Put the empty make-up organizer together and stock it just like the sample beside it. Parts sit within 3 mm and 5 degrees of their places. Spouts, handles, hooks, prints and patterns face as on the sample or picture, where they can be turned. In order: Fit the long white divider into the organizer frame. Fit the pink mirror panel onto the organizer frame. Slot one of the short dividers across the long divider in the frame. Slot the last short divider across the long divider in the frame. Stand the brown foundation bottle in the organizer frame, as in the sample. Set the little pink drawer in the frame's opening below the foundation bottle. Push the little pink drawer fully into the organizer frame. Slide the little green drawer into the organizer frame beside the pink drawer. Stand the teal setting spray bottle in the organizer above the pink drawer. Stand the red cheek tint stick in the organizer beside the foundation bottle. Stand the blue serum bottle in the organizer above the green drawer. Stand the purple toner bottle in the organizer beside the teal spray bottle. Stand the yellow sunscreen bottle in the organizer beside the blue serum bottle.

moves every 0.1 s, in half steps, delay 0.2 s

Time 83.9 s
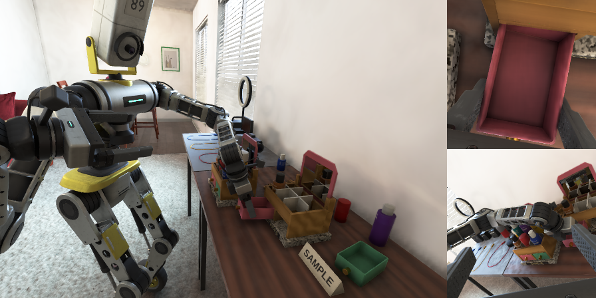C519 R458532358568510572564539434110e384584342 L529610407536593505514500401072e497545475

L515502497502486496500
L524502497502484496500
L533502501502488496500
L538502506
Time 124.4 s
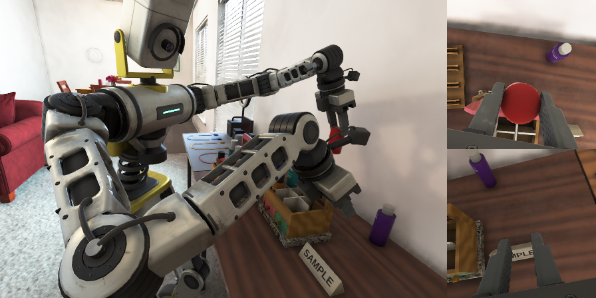C519 R565562342564575518527500404023e476550294 L590537408540591508518500402039e544508469

L413506485499462502500e479440485
L421536487499462502500e480448483
L431558490499462502500e487468478
L446572492499462502500e502496474
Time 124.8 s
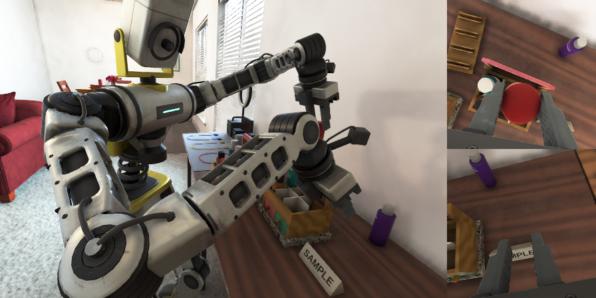C519 R565562342564575518527500404023e475550294 L572535404537591518545500411039e541495465

L458580494499464502500e512516472
L470588498500464500500
L478590500500462500500
L485584499500466500500
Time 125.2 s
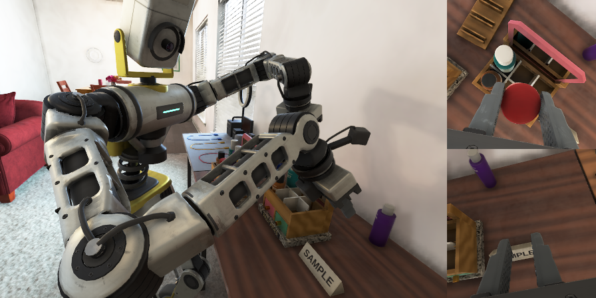C519 R565562342564575518527500404023e476550294 L561551403530591528567500426039e540493460

L491572500500470500500
L496552500500478500500
L498532499498486499500
L500516500
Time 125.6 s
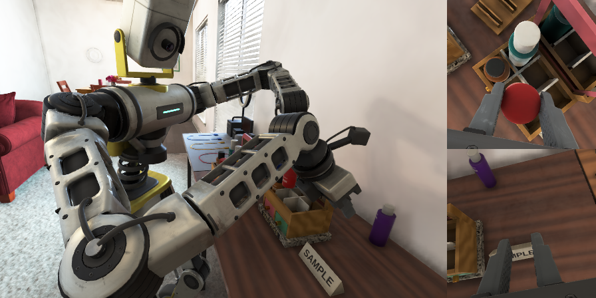C519 R565562342564575518527500404023e476550294 L558568403523591535583501444039e544500455

hold
hold
L500498500
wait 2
L500508500
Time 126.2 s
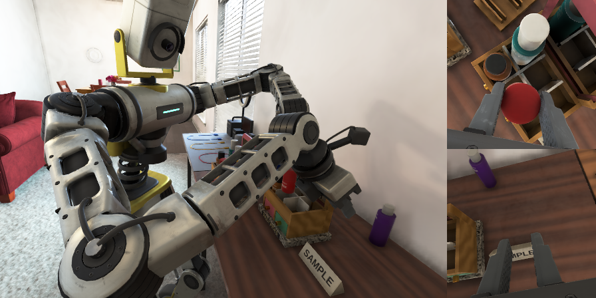C519 R565562342564575518527500404023e476550294 L558571403522591535585500447039e545502454

L499520502500502500500
L499540502
L500550500
L500550500
L500540500
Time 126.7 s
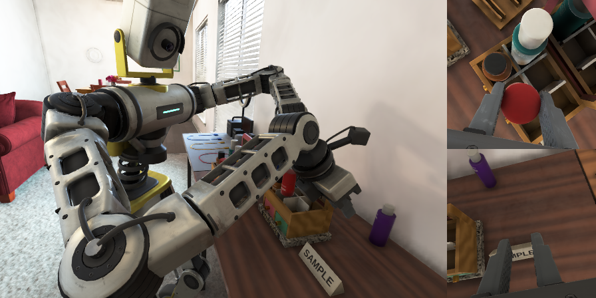C519 R565562342564575518527500404023e476550294 L558575403522591535585500447039e545504454

L500530500
L500520500
L500510500
hold
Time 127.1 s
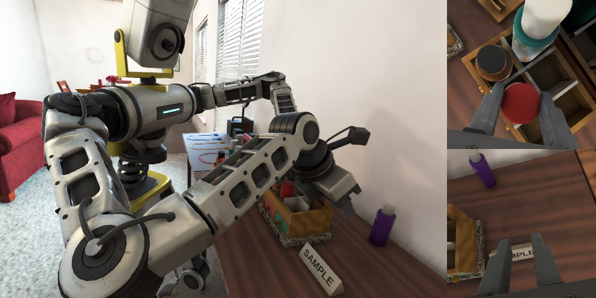C519 R565562342564575518527500404023e476550294 L558583403522591535585500447039e546509452

hold
L500500500500500500512
hold
hold
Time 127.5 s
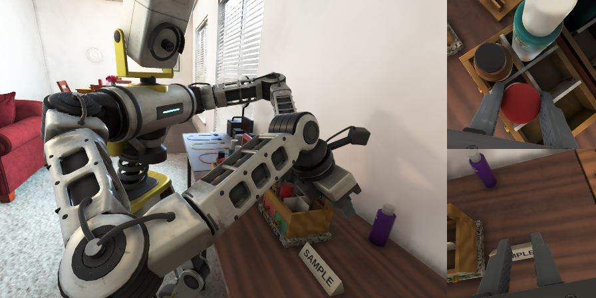C519 R565562342564575518527500404023e476550294 L558585403522591535585500447039e547510452

hold
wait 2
L500486500
L498472499500500500497
L497452496
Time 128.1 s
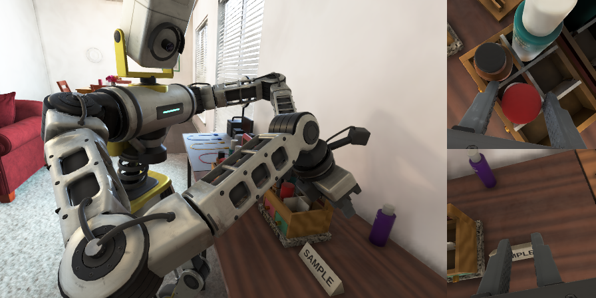C519 R565562342564575518527500404023e476550294 L558585403522591535585500447051e547510452

L497436496e489462503
L498420495
L497414501
L505426530500496500500
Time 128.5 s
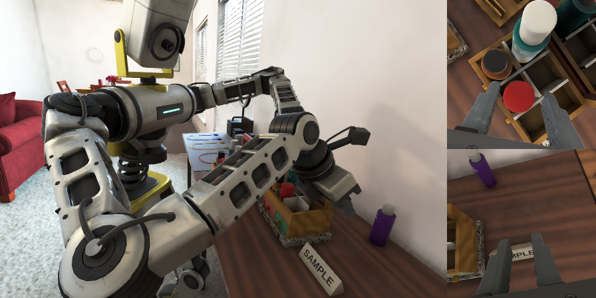C519 R565562342564575518527500404023e476550294 L557574403522591534585500447048e545505453

L515444564500492500500
L522470590500484500500
L522494601502478501500
L522510606502474501500
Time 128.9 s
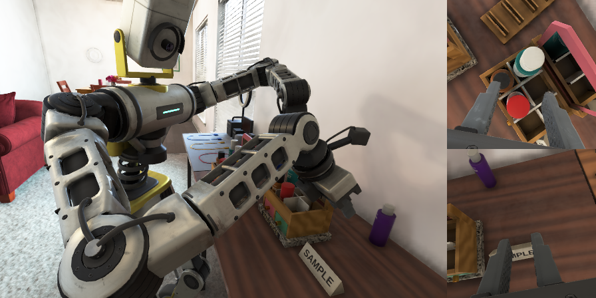C519 R565562342564574518527500404023e476550294 L559559411521591535587499450048e542498461

L523516608500474500500
L522520606500474500500e474522581
L523524604502472501500e472522573
L522526603502472501500e470526568
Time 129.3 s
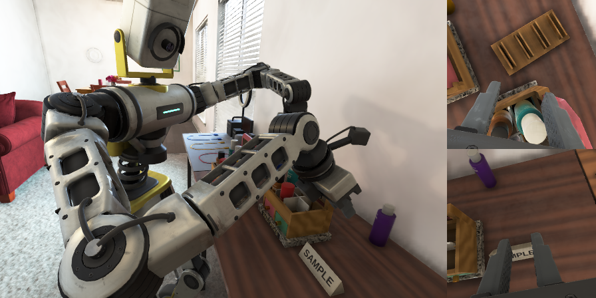C519 R565562342564574518527500404023e476550294 L564561434513591538594500467048e538501480

L522528603500474500500
L522528603501474498500
L522530601501474498500
L522532601502474501500
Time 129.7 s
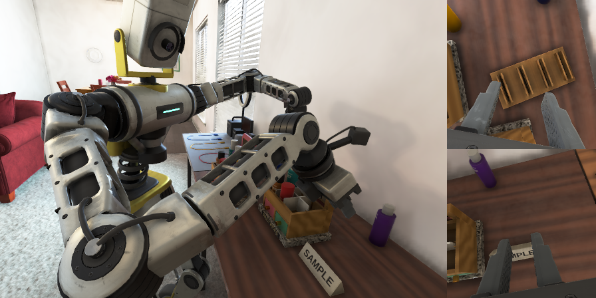C519 R565562342564574518527500404023e475550294 L568567456505592540599500487048e532507495

L522534601502474501500
L521536600500474500500
L522538599501474498500
L522540597501474498500
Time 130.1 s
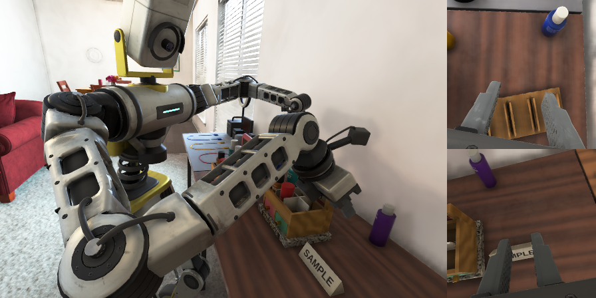C519 R565562342564575518527500404023e475550294 L573574478497591541600501506048e525514505

L521542596500474500500
L518542588500476500500
L517538576501478498500
L513528554501484498500
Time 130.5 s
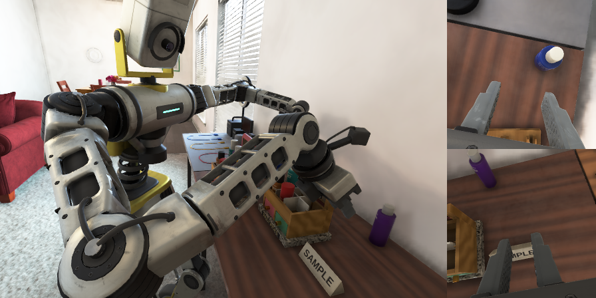C519 R565562342564575518527500404023e475550294 L577583499489591539597501526048e521519510

L508520533500490500500
hold
L501502503
hold
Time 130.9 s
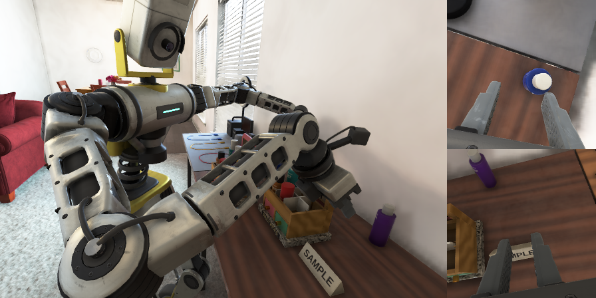C519 R565562342564575518527500404023e475550294 L579589509485591538593501536048e521521510

hold
L506506505
L514516516
L522530527
L526538533
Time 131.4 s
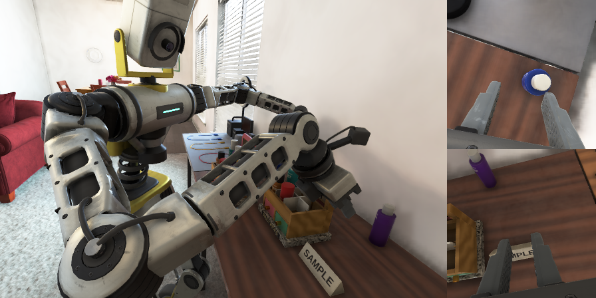C519 R565562342564575518527500404023e475550294 L580589510485591538593500536048e521521510

L518542531
L506540523501500498500
L499532515
L497524510
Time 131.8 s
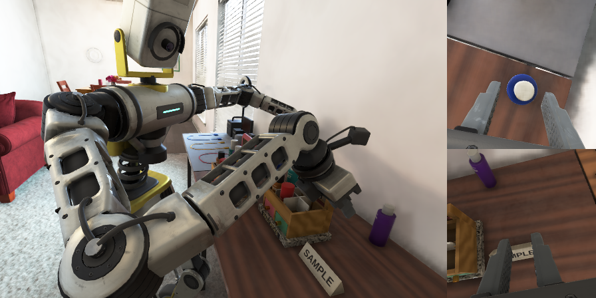C519 R565562342564575518527500404023e475550294 L584596516485591538593501536048e525523506

L497512505
hold
hold
L500500500500500500469
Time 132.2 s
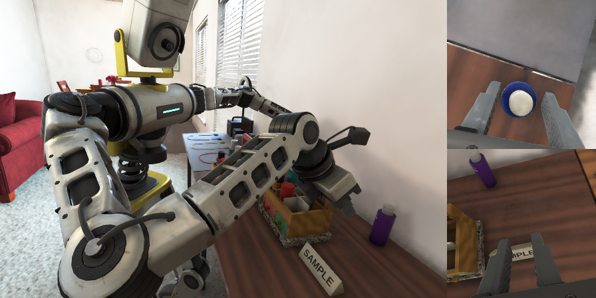C519 R565562342564575518527500404023e475550294 L584602518485591538593500536048e526525506

hold
hold
hold
hold
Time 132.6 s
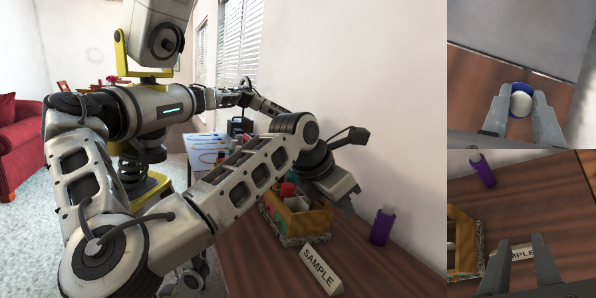C519 R565562342564575518527500404023e475550294 L584602518485591538593500536023e525525506

hold
L500488500
L501470498
L500444491500506500500
L497424480500512500500
L495416466500522500500
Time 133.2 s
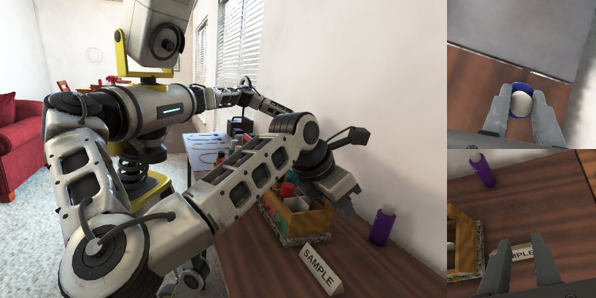C519 R565562342564575518527500404023e475550294 L584598518486591538594500535023e525524507

L495420457500532500500
L494432454502536501500
L495444457502538501500
L495454457499538502500
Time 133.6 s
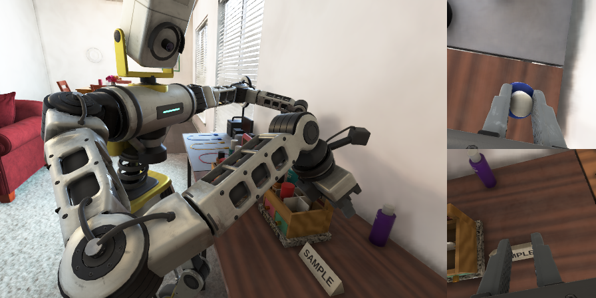C519 R565562342564575518527500404023e475550294 L583581511493591540599500517023e520521511

L495458457499538502500
L496460455500538500500
L494460454500538500500
L495462453500538500500
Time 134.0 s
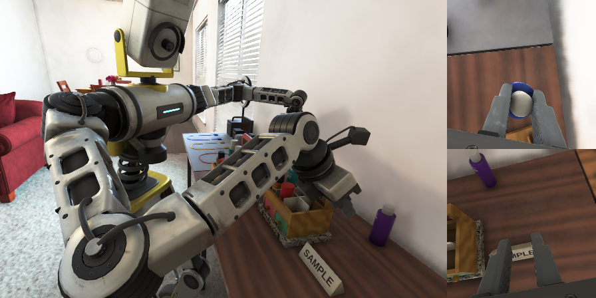C519 R565562342564575518527500404023e475550294 L582572503503591541600500492023e516520513

L496464451500538500500
L495464448500538500500
L492464449499538502500
L492466449499538502500
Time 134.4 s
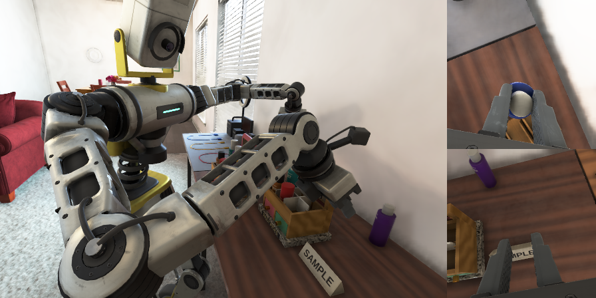C519 R565562342564575518527500404023e475550294 L581563491516591538592500461023e515520514

L493468447500536500500
L494468445500536500500
L492470444500538500500
L492472444498538499500
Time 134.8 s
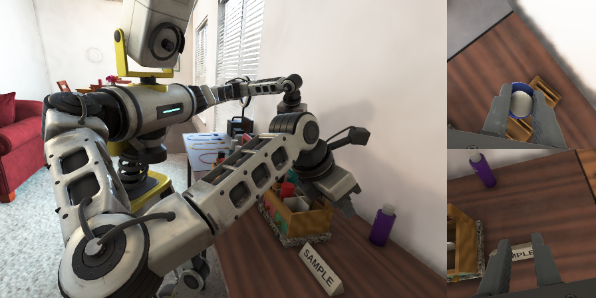C519 R565562342564575518527500404023e475550294 L580556480525591532578501437023e516518513

L492472442498538499500
L492472442500538500500
L492474442500538500500e511480488
L492476442500538500500e508476488
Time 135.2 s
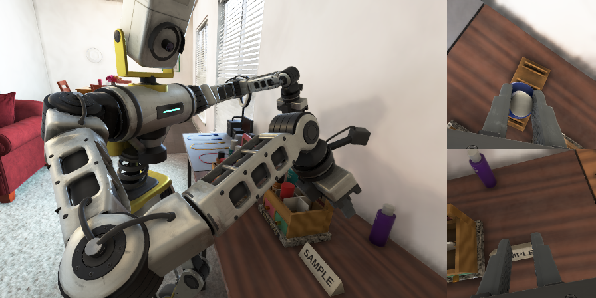C519 R565562342564575518527500404023e475550294 L578551469533591525560500420023e518516512

L490478441500538500500
L490478441499538502500
L491480439499538502500
L489480438500538500500
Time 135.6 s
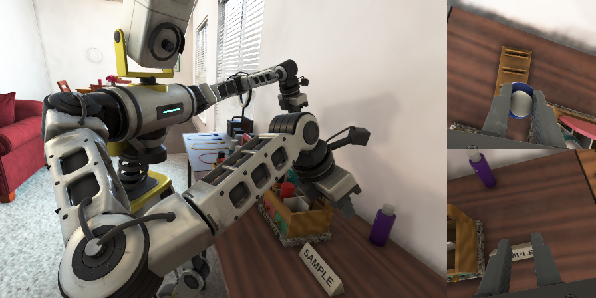C519 R565562342564575518527500404023e475550294 L576545457538591515535500406023e520512509

L489482438500538500500
L489484438498538499500
L489486438500538500500
L487488437500538500500
